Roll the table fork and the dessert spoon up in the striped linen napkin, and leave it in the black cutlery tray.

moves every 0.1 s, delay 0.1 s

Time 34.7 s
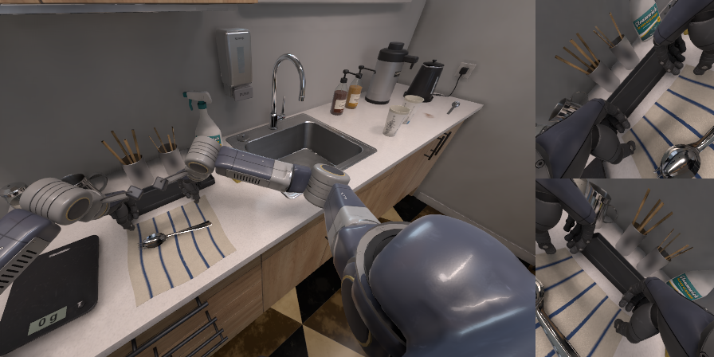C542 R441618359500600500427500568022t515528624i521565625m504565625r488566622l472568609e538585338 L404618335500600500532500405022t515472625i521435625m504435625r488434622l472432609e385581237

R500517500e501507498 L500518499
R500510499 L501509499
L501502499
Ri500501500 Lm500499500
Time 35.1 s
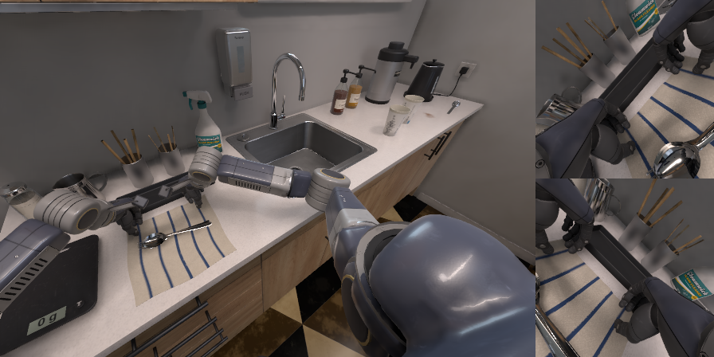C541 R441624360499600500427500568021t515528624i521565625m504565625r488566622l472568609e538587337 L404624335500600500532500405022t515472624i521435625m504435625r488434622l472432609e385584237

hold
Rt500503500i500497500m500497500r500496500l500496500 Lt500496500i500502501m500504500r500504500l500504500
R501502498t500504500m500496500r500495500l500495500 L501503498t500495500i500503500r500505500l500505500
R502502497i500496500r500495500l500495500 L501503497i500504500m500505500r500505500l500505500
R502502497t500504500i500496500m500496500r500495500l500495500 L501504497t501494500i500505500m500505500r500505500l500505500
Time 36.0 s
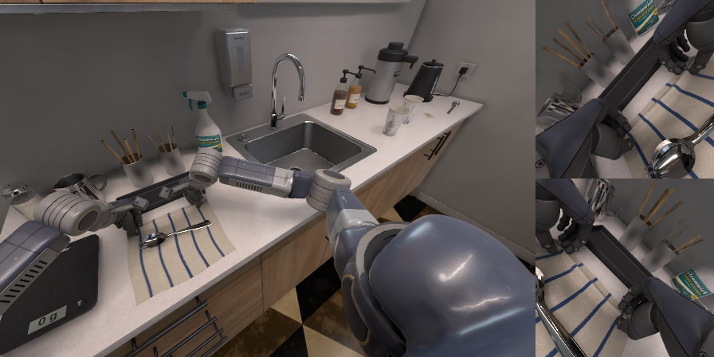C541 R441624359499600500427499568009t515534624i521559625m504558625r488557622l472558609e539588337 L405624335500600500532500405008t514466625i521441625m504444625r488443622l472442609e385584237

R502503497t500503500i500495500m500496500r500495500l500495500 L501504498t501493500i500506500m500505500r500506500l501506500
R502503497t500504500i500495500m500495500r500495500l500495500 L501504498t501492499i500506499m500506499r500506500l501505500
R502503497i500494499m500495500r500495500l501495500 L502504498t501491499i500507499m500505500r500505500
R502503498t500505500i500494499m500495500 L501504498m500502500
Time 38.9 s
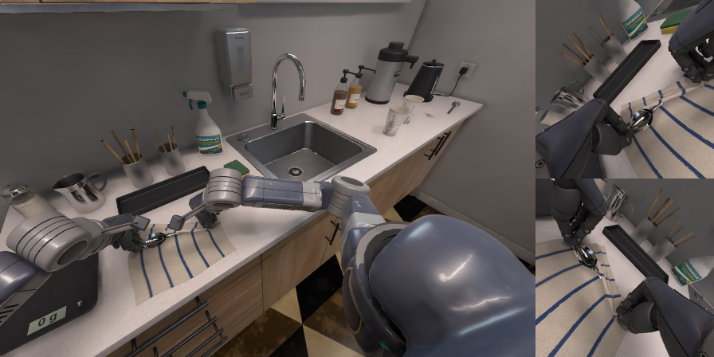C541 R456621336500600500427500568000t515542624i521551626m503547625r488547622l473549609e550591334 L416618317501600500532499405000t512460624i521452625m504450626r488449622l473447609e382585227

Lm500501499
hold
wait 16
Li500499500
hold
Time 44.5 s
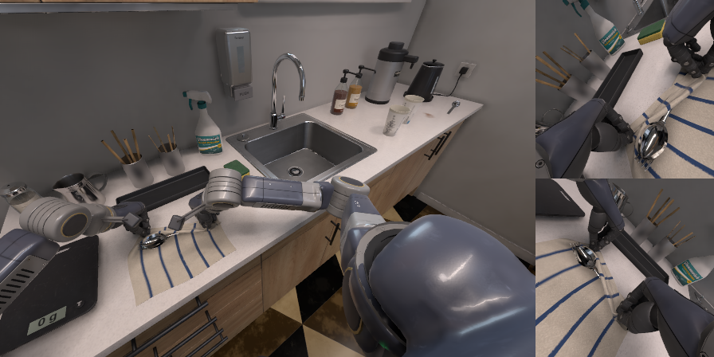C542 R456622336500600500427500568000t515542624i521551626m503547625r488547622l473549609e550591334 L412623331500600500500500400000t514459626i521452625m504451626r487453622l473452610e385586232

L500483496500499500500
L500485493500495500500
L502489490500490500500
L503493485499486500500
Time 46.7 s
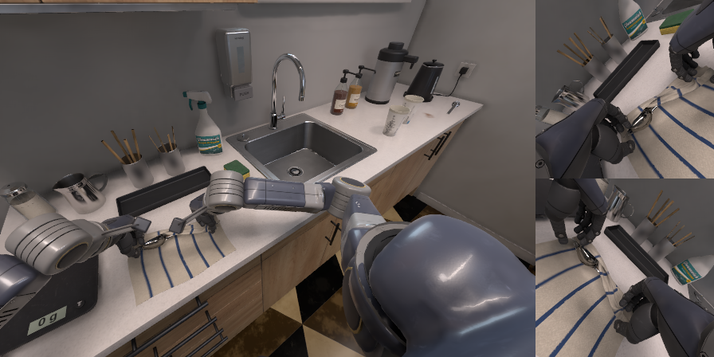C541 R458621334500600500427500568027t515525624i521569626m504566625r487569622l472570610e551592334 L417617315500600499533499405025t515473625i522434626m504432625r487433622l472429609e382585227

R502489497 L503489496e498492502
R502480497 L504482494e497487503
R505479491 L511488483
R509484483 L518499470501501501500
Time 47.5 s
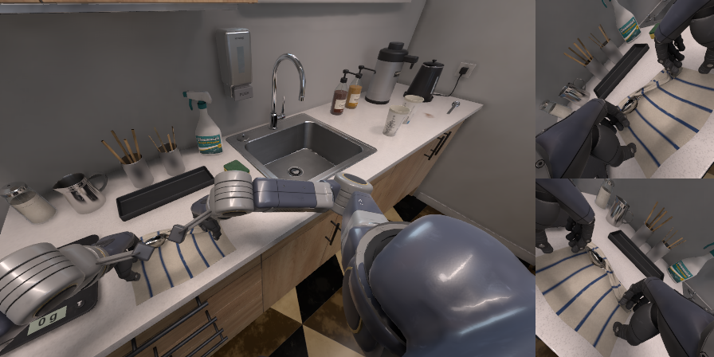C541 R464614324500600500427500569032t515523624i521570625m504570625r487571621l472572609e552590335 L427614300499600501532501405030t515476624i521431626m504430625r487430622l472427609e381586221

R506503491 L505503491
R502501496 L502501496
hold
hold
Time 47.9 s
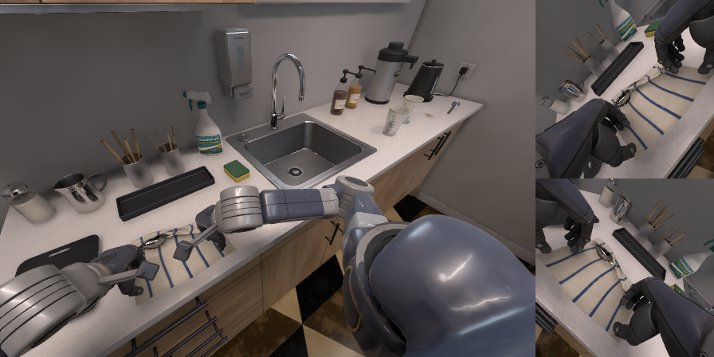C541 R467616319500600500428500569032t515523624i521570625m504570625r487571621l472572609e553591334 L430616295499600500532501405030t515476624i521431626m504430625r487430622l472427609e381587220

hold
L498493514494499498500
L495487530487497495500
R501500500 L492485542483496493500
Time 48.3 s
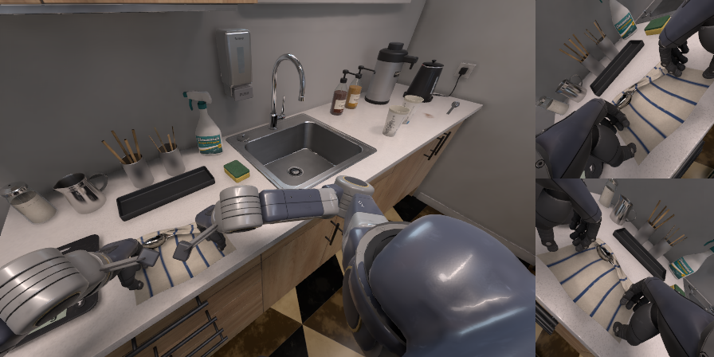C541 R467616319500600500428500569032t515523624i521570625m504570625r487571621l472572609e552591335 L429614299502600494533494406031t515476624i521431626m504430625r487430622l472427609e381585224

L490485547481496493500e514472552
L489489547482497493500e519474550
L486495546485497493500e522481543
L485502540487496494500
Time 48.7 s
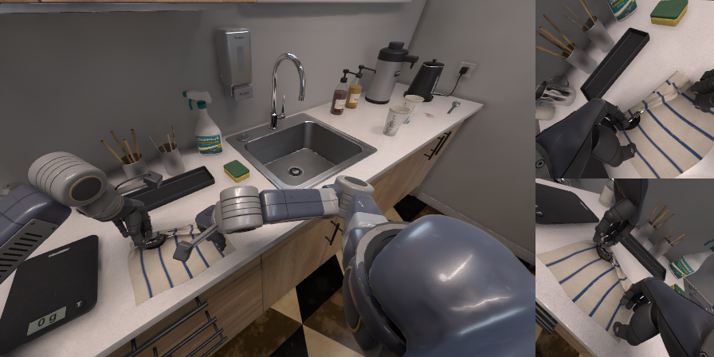C542 R467616319500600500428500569032t515523624i521570625m504570625r487571621l472572609e552591334 L425609318514593466535464414031t515476624i521431626m504430625r487430622l472427609e387574245

L487509532490496496500
L490516522493498498500
L495523509497499499500
L500522497
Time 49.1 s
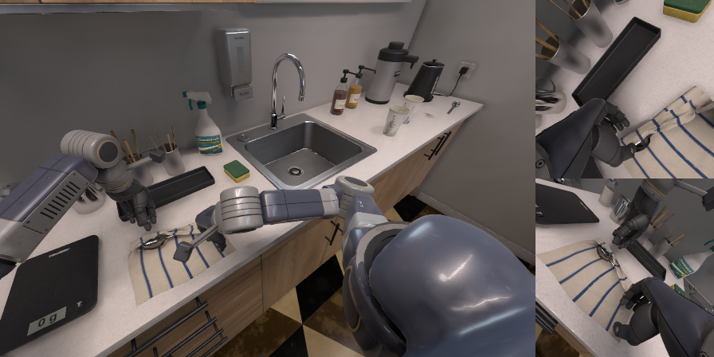C542 R467616319500600500428500569032t515523624i521570625m504570625r487571621l472572609e552591334 L421613331521586454535449421031t515476624i521431626m504430625r487430622l472427609e397570259

L504512488
L507501486
L508494486e494498494
L508491486
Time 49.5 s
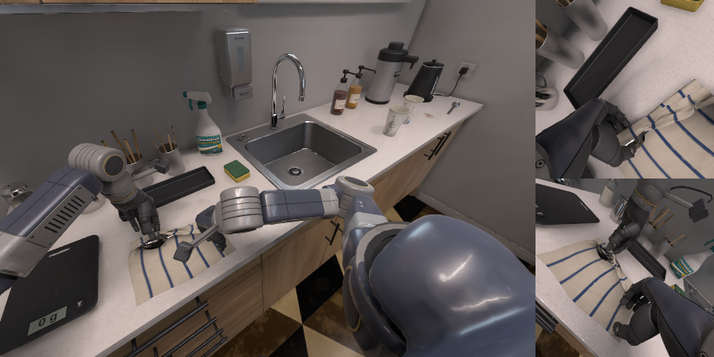C541 R467616319500600500427500569032t515523624i521570625m504570625r487571621l472572609e553591334 L423617327521586454536450421031t515476624i521431626m504430625r487430622l472427609e396575257

L508492486
L509494486
L509498485
L509501484
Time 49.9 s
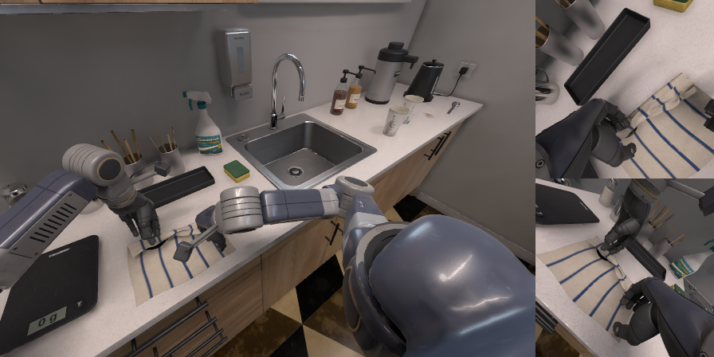C542 R467616319500600500427500569032t515523624i521570625m504570625r487571621l472572609e553591334 L427614321521587455536450421031t515476624i521431626m504430625r487430622l472427609e393574254

L509502484
L510502484
L509503484
L506503482504501502500e492504487
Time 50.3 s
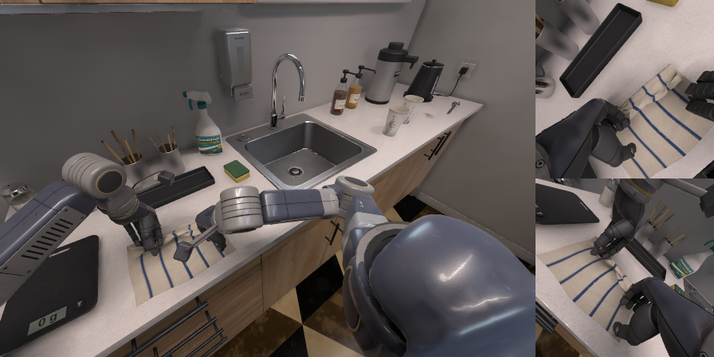C542 R467616319500600500428500569032t515523624i521570625m504570625r487571621l472572609e553591334 L431616314521587455536450421031t515476624i521431626m504430625r487430622l472427609e392577251

L503501478512503505500
L499498472519504508500
L497497466524505509500
L497498467525505509500
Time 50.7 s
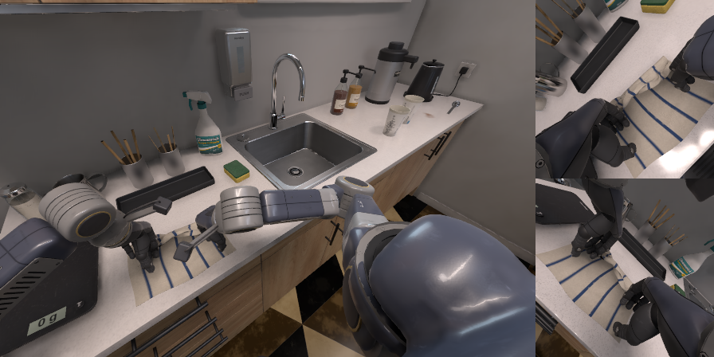C542 R467616319500600500427500569032t515523624i521570625m504570625r487571621l472572609e553591334 L430616303509597479535477409031t515476624i521431626m504430625r487430622l472427609e384583234

L499498474520504508500e490511458
L501498483512503505500
L501499492505502502500
L501500497
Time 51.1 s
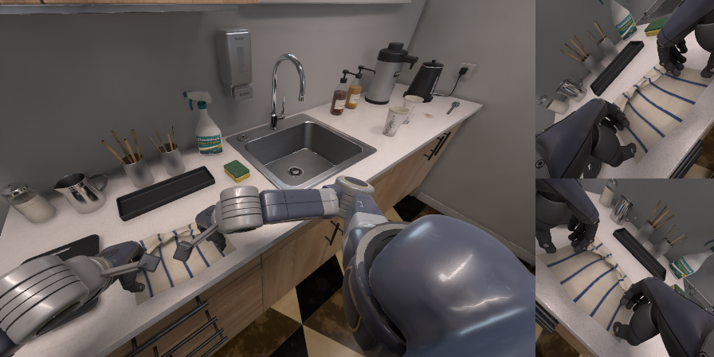C541 R467616319500600500428500569032t515523624i521570625m504570625r487571621l472572609e553591334 L430616296501600499532499405031t515476624i521431626m504430625r487430622l472427609e381586222

hold
L500500499500500500500
hold
hold
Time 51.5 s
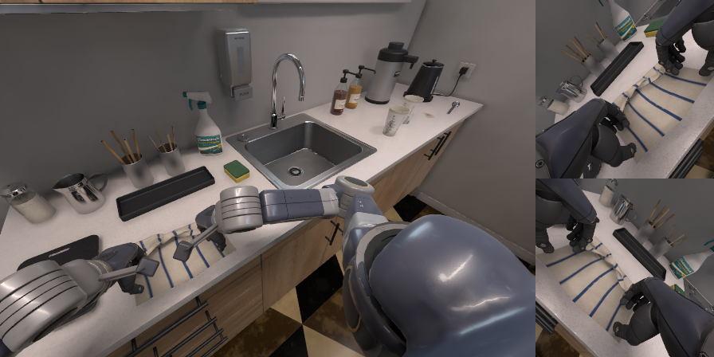C541 R467616319500600500428500569032t515523624i521570625m504570625r487571621l472572609e553591334 L430616296500600500532500405031t515476624i521431626m504430625r487430622l472427609e381586220

R502508502 L501509499
R504517505 L500518499
R504520504 L500520499
R502518501 L501517499
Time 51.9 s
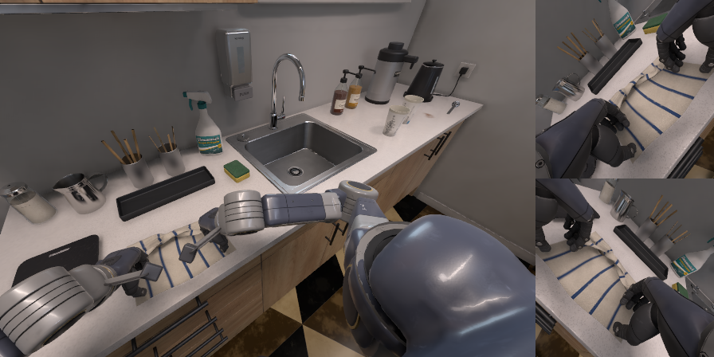C541 R468622320500600500428500569032t515523624i521570625m504570625r487571621l472572609e557594331 L429622296500600500532500405031t515476624i521431626m504430625r487430622l472427609e382590218

R500510499 L501510499
R500503499
hold
Rt500501500 Li501499500
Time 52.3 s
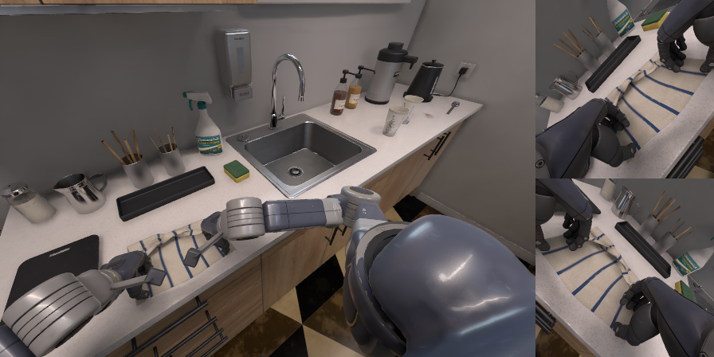C541 R468624321500600500428500569031t515523624i521570625m504569625r487571621l472572609e557596331 L429624296500600500532500405030t515476624i521431625m504430625r487430622l472427609e382591217

Rt500504500i500497500m500496500r500496500l500496500 Lt500496500i500505500m500504500r500505500l500504500
R500501500t500505500i500496500m500495500r500495500l500495500 L500503500t500495500r500506500l500505500
R499501501i500496500r500495500l500495500 L499503501i500505500m500505500r500506500l500505500
R499501502t500505500i500496500m500495500r500495500l500495500 L499503501t500496500i500506500m500505500r500506500l500505500
R499502502i500496500m500495500r500495500l500495500 L499503500t500496500i500506500r500506500l500505500
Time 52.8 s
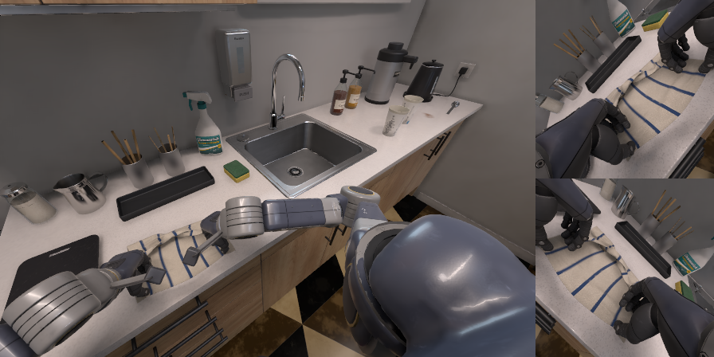C541 R467624321500600500427500569024t515527624i521565625m504565625r487565621l472567609e557596331 L429624297500600501532500405022t515472624i521435626m504435625r487436622l472433609e382591217

R499501502t500505500i500496500m500495500r500495500l500495500 L499503500t500496500i500506500m500505500r500506500l501505500
R499501502t500505500i500496500m500495500r500495500l500495500 L499503501t500496500i500507499m500505500r500506500l501505500
R498502502t500505500i500496500m500495500r500495500l500495500 L499503501t500496500i500507499m500505500r500506500l500505500
R498502502t500505500i500496500m500495500r500495500l500495500 L498503500t500496500i500506500m500505500r500506499l500505500
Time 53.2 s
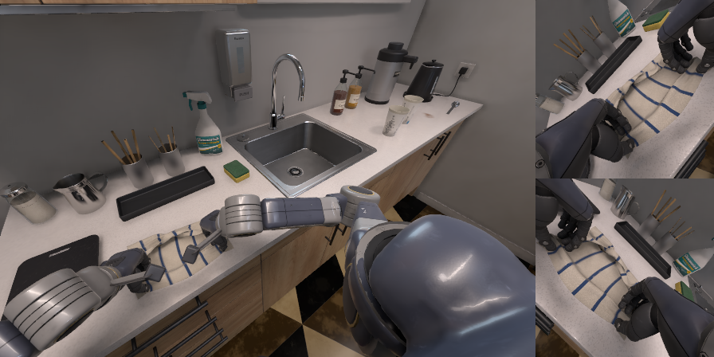C541 R467624322500600500427500569014t515530625i521561625m504558625r487559622l472560609e557596331 L428624298501600501532500405011t515468624i521442626m504441625r487444622l473439609e382591218

R499502503t500506500i500496500m500495500r500495500l500495500 L498503501t500495500i500505500m500505500r500506499l500505500
R499502503t500507500i500495500m500495500r500495500l500495500 L498504502t500495500i500506500m500505500r500506500l500505500
R498501503t500507499i500495500m500495500r500495500l500495500 L498504502t500494500i500506499m500505500l500505500
R498502502t500508499i500495500m500495500r500495500l501495500 L498504502t500493499i500506498m500505500l500505500
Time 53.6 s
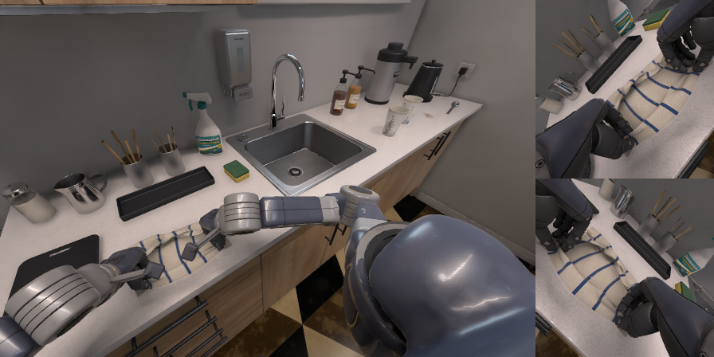C541 R466624324500600500428500569002t515536625i521554625m504552626r487552622l472553609e556596332 L428624299501600500532500405002t515466625i521449626m504448625r487452622l472446609e382591219

Rt500507500i500495500m500495500r500495500l501496500 L498504502t500491499i500504499m500505500l500505500
Ri500495499 Lt500490499m500504500
R500502500t500507500i500495499 Lt500491497m500501499
Rt501506498i500497499m500498499l500499500 Lt501483494i499507497m500503498
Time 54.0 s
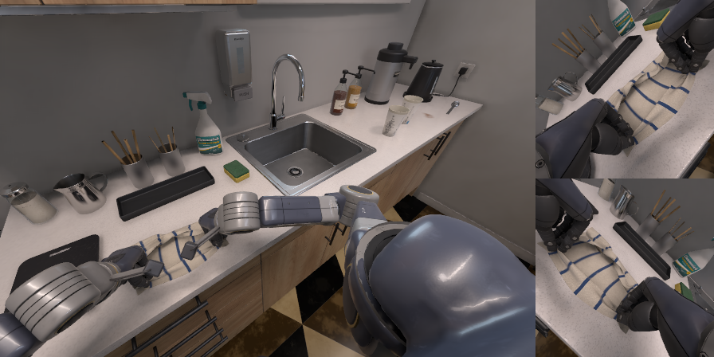C541 R466624324500600500427500569000t514540626i521550625m504548626r487547622l473550609e556596332 L427624299501600500532499405000t515464626i522450625m504452626r487453622l472451609e382591219

Rt501512495i499494498m501496498 Lt502477491i498511495m501505497
Rt502520493i498489496m501495497 Lt502477492
R500502500t502521492i498488495m501494497
hold
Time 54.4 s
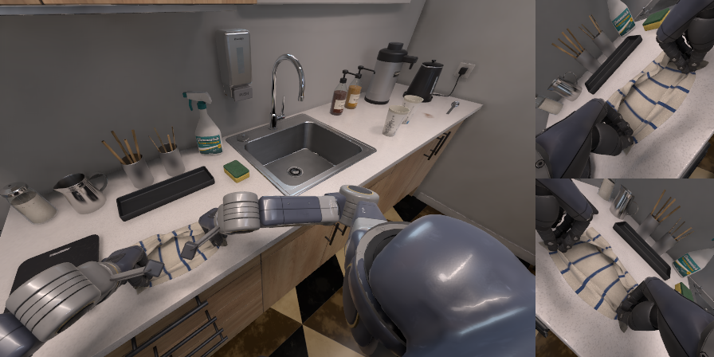C541 R466624324500600500427500569000t514544625i520550626m504547625r487547622l473549609e556596332 L427624299501600500532499405000t515462625i521450626m505452625r487453622l472451609e382591219

hold
R500493501 L498495501
R499484502 L498487502501500501500
R499481502501499500500 L498482501501500501500
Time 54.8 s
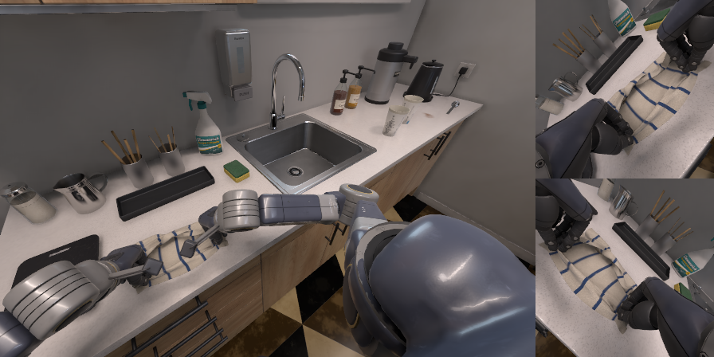C541 R466622324500600500428500569000t514544625i520551626m504547626r487547622l473549609e556595332 L427622299500600500532499405000t515461625i521449626m505452625r487453622l472451609e382591219

R500483500m500495497 L500482500
R501488499 L501488499
R500495499 L501495499500500501500
R500499499t502499500i501499500m500504500r500504500l500504500 L500499500
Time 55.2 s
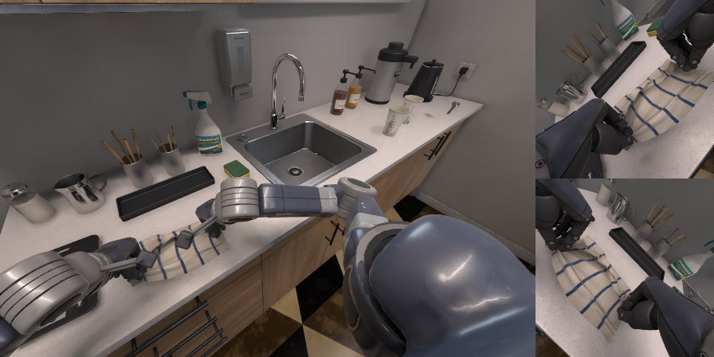C541 R465616325500600501427500568000t513544625i520551626m503547625r487547622l473549609e554592334 L427616300500600500532500405000t515461625i521449626m505452625r487453622l472451609e382588221

hold
hold
Rt501501499
Rt501502499
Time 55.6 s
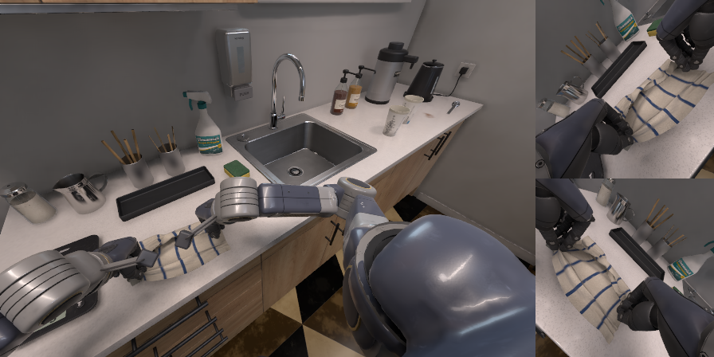C541 R465616324500600500427500568000t514542625i521552626m504550625r487551622l473553609e554592333 L427616300499600500532500405000t515461625i521449626m505452625r487453622l472451609e382587221

Rt501503499i500497499m501499500
Rt501504499
Rt501503499i500498499 L500501499
hold
Rm500499499
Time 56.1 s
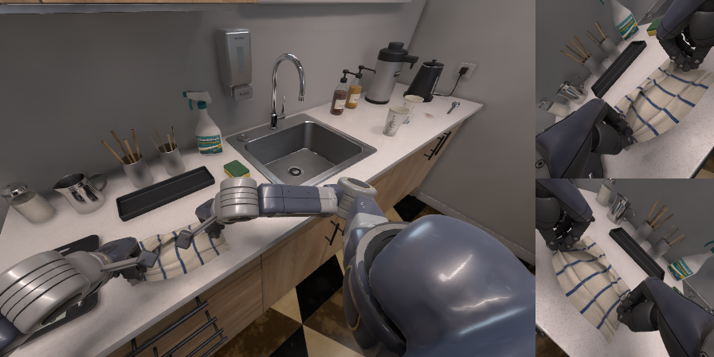C541 R465616324500600500427500568000t514542624i521551626m504550626r487551622l473553609e554592333 L427617300499600500532500405000t515461625i521449626m505452625r487453622l472451609e382587221

Rt501504499 L501499499
hold
Ri500497499
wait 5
Ri500498499
hold
hold
Rt501504498
Ri499497499
hold
R500500498t501502499i499498500m500500499r500501500l500501500
R498501497t500495500i500505500m500506500r500507500l499507500
R497503495t500486501i501513501m500510501r500513500l499513500
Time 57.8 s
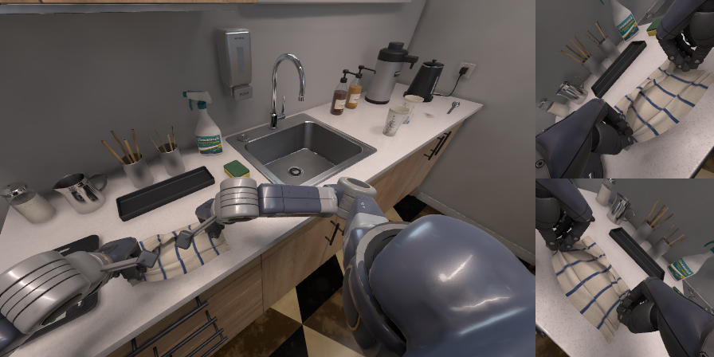C541 R465616324500600500427500568000t514543624i522552626m504550625r487551622l473553609e554592333 L427617300499600500532500405000t515461625i521449626m505452625r487453622l472451609e382588221

R497504495t500484500i501512500m500512500r501510500l499513500
R498503495500499500500i500512500m500512500r501509500l501510500
R498503496i499506499r500506500
R498505496t501498500i499503499l501503500
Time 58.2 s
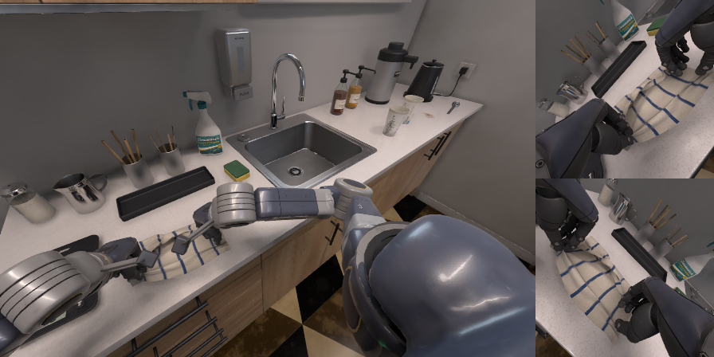C541 R464618323500600500427500568021t514528624i522564626m504563625r488563622l472567609e552592334 L427617300499600500532500405000t515461625i521449626m505452625r487453622l472451609e382588221

R498507496e500501500
R499508497
R500509499500500500500
R501509499
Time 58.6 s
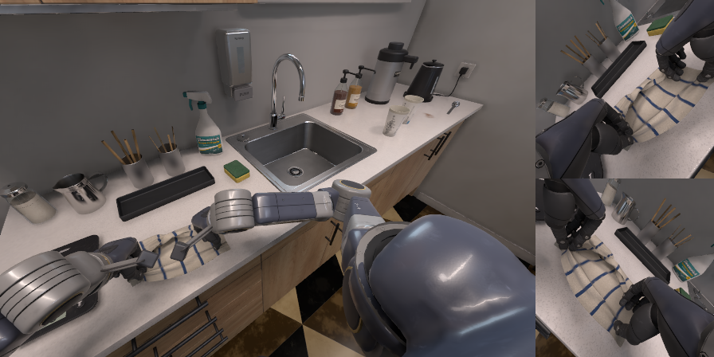C541 R463621321500600500426500568027t515526624i521567625m504568625r487568622l473570609e552594333 L427617300499600500532500405000t515461625i521449626m505452625r487453622l472451609e382588221

R501508500
R501507499
hold
R501502499t500502500r500495500l500495500
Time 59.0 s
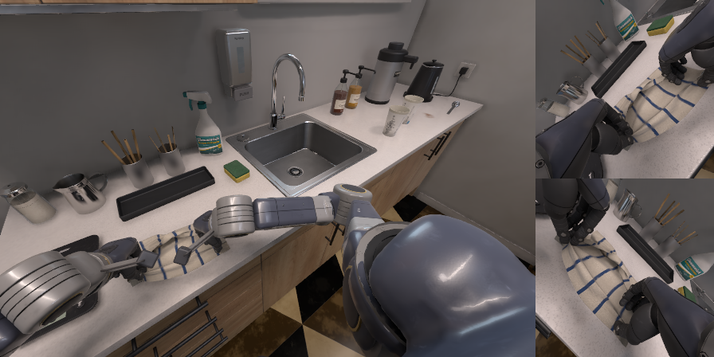C541 R463624321500600500426500568027t515526624i521567625m504567625r487568622l473570609e553595332 L427617300499600500532500405000t515461625i521449626m505452625r487453622l472451609e382588221

Rt501506499i500497500m500498500
Rt501509498i500496499
Rt501512497i500494499m500497499l500498500
R500501500t501512497i499493498m500496499r500499500l500498500
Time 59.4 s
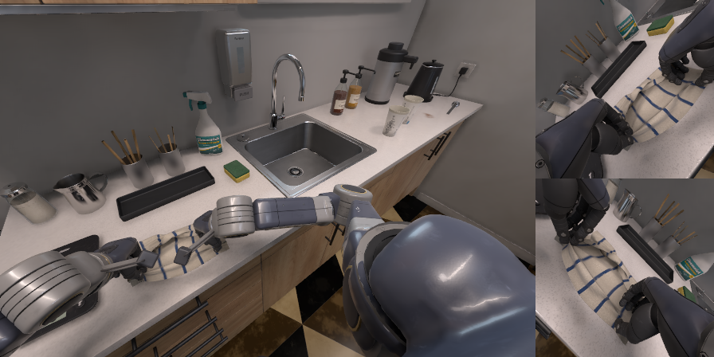C541 R463624322500600500426500568020t516531623i521566625m504566625r487563622l473565609e553596332 L427617300499600500532500405000t515461625i521449626m505452625r487453622l472451609e382588221

R500501500t501509498i499494499r500498500
R500501500t500506498i500495499m500497499l500498500
R499501501t500504499m500497500r500497500l500498500
R499501501i500497499l500497500
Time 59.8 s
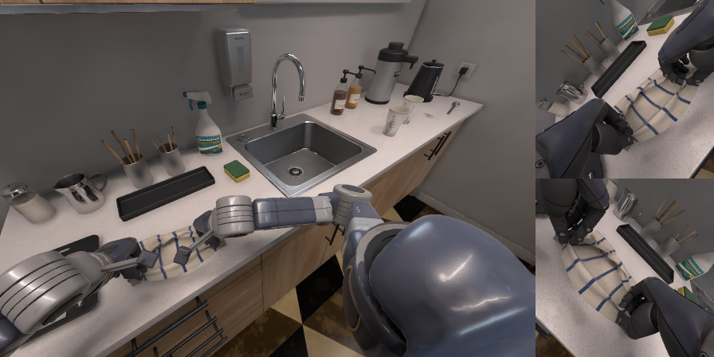C541 R463625322500600500426500568003t517543620i520559623m504562624r487561622l473563609e553596332 L427617300499600500532500405000t515461625i521449626m505452625r487453622l472451609e382588221

R499501500t500503500i500498500r500498500
R499502501i500497500m500498500r500498500l500498500
Rt500504499
R499502501t500505498i500497499m500498500r500498500l500498500
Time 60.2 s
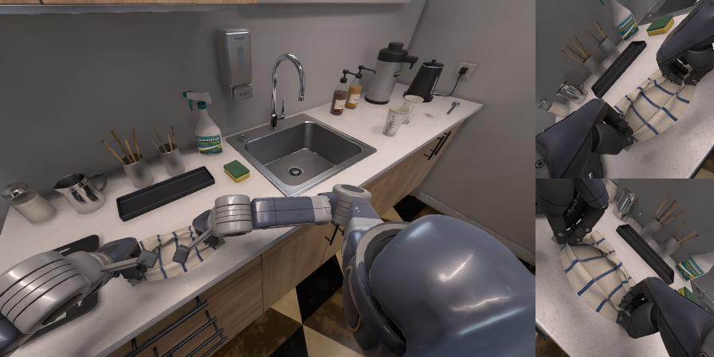C541 R462625323500600500426500567000t516543621i521556623m504558623r487558622l473560609e552596332 L427617300499600500532500405000t515461625i521449626m505452625r487453622l472451609e382588221

R499502502t501506498r500498500l500498500
R499502502
Ri500497500
Rt501506498r500499500l500499500
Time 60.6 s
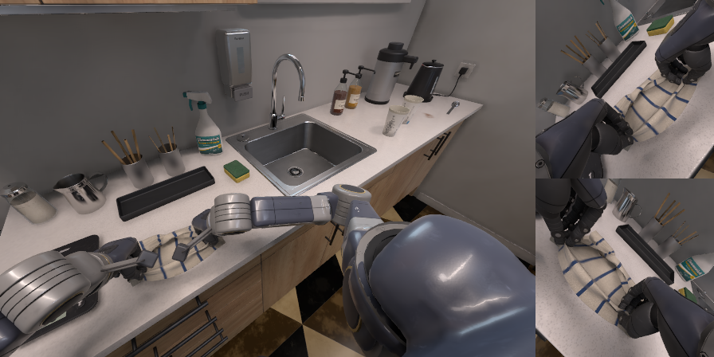C541 R461625323500600500426500567000t516543621i521556623m504556623r487556622l473558609e552596332 L427617300499600500532500405000t515461625i521449626m505452625r487453622l472451609e382588221

R500502500
Rt501507497i499496499m500499500r500499500l500499500
hold
R500500500500500500500t501508497r500499500
R501500500
Rm500499500
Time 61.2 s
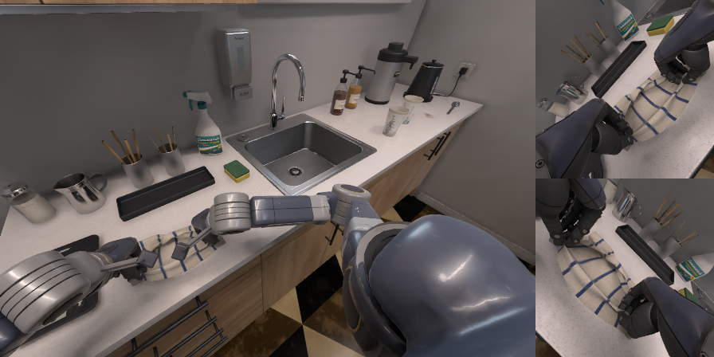C541 R461625324500600500426500568000t516542621i520555624m504556623r487555622l472557609e552595332 L427617300499600500532500405000t515461625i521449626m505452625r487453622l472451609e382588221

Rl500499500
R501499499
Rr500499500
R501495500t501508497i500495498m500499500
R501487500
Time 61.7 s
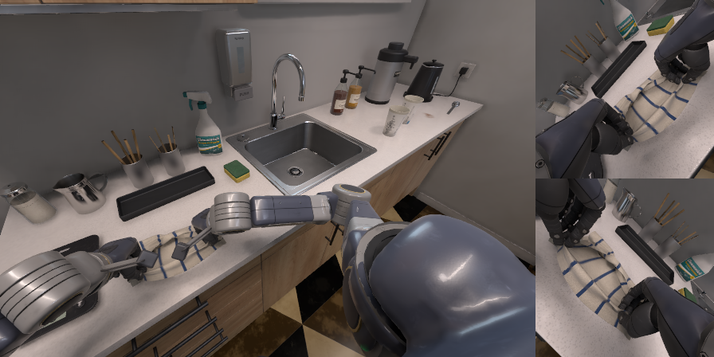C541 R461624324500600500426500568000t515543621i520556624m504555623r487554622l472556609e552595332 L427617300499600500532500405000t515461625i521449626m505452625r487453622l472451609e382588221

R501483500
R501483501500501500500
R501486501
R501492500
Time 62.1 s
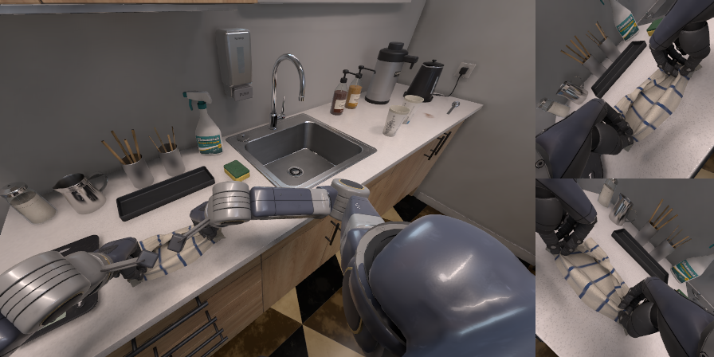C541 R461617324500600500427500568000t516544621i521556624m504555624r487553622l472556609e551593334 L427617300499600500532500405000t515461625i521449626m505452625r487453622l472451609e382588221

hold
hold
hold
hold
R497495507 L495494507
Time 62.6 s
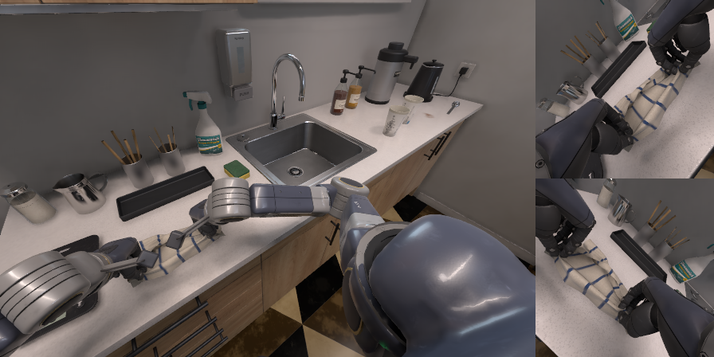C541 R462616324500600500427500568000t516544621i521556624m504555624r487553622l472556609e550592334 L427617300499600500532500405000t515461625i521449626m505452625r487453622l472451609e382588221

R492491515 L490489515500500499500
R490492520e495488505 L488490519
R489495521e495491504 L487493521
R489497521e494496502 L486495522
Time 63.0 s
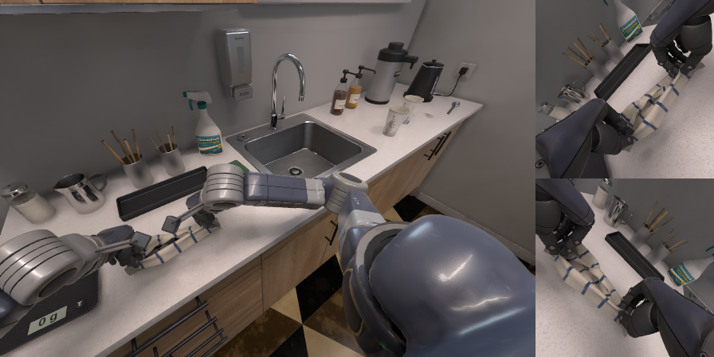C541 R458614331500600500427500568000t516544621i521556624m504555624r487553622l472556609e549589336 L422613307500600500532500405000t515461625i521449626m505452625r487453622l472451609e382586224

R489500521500501500500e493497502 L486497522
R489502521 L485499521
R489504521 L486501521
R490509518 L487507519e502499507
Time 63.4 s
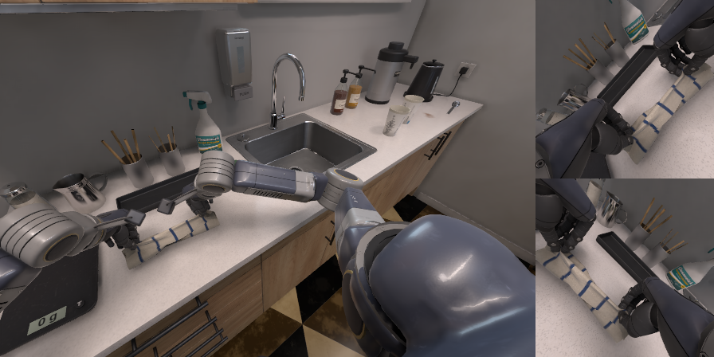C541 R452614341500600499427501569000t516544621i521556624m504555624r487553622l472556609e546587337 L416612317500600500532500405000t515461625i521449626m505452625r487453622l472451609e382583228

R492515515t501507498 L488513517
R494516511 L491515513
R496514507l500499500 L494515508
R498509504t501507497i500493498m500499500 L496510503
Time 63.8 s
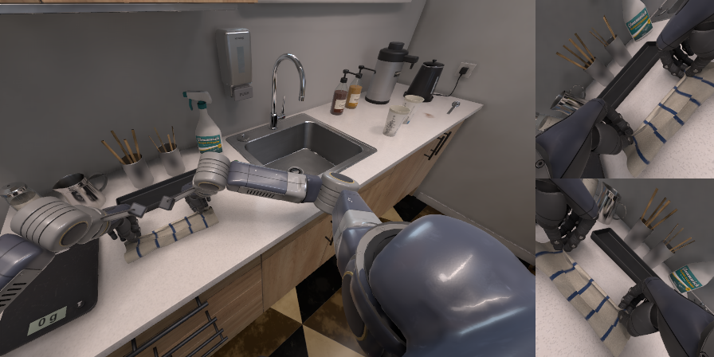C542 R448620347500600499427501569000t516544621i521557624m504555624r487553622l472556609e544589336 L411618324500600500532500405000t515461625i521449626m505452625r487453622l472451609e383584231

L499504500
Rr500499500 L500501499
Ri499492498
hold
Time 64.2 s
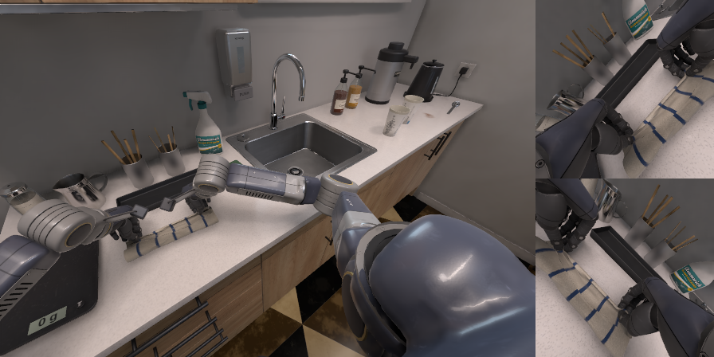C541 R448622348500600500427500569000t516545621i522557624m504555624r487553622l472555609e544590335 L411620325500600500532500405000t515461625i521449626m505452625r487453622l472451609e384586231

Rt501508497m500498499
Rt501508497 Lt502479492i499512495l500499500
R500500500t500498500i499501499m500506501r499508501l499507502 L499499500t501491496i500502499m499495500r499491502l498491502
R500500502t499479503i500517501m500518502r500519501l498520502 L498499501t500513500i500479502m499479502r499476502l497477503
R499499502t499466503i500521501m500528502r500529500l499525501 L498499502t500527500i500470501m500469501r498464501l501471501
R498498502t499469502i500524501r501521499l501522499 L500499502t500532500i499471499m500470500r501475499l501475499
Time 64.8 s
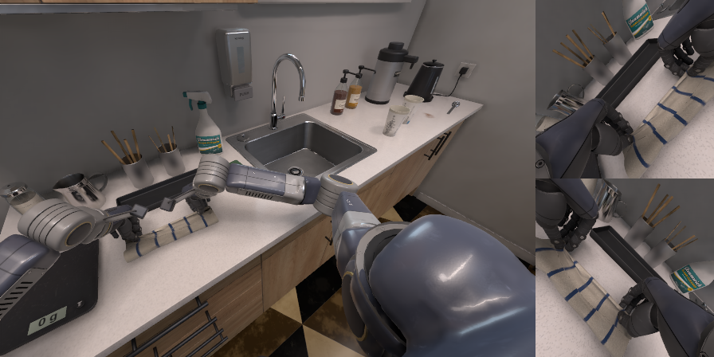C541 R448622349500600500427500569007t516539622i521561625m504561625r487561623l471563611e543590335 L410620325500600500532500405001t515461624i522445626m504444626r486443624l470441612e384586231

R498499502m500514499l502513498 L500499502t500521499i499483498m500482498r502489498
R499499501i500508499m500506499r500507499l502507498 L499498502r502494498l501490498
R499498501 L499498502t500503500
R499496502r500503500 L499497502
